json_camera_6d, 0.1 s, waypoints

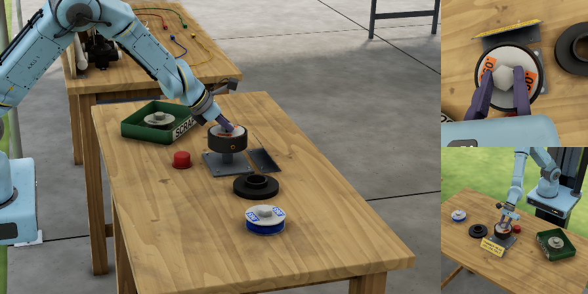R 20 -52 1879, 67 59 45, 24 40 -88, 29. Camera 837, 0 -91 -41
{"arm": {"position": [0.020, -0.052, 1.879], "rotation": [0.701, -0.702, -0.126, 0.241, 0.399, -0.885], "gripper": 0.029}}

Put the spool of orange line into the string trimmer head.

{"arm": {"position": [0.020, -0.044, 1.883], "rotation": [0.701, -0.702, -0.126, 0.240, 0.399, -0.885], "gripper": 0.000}}
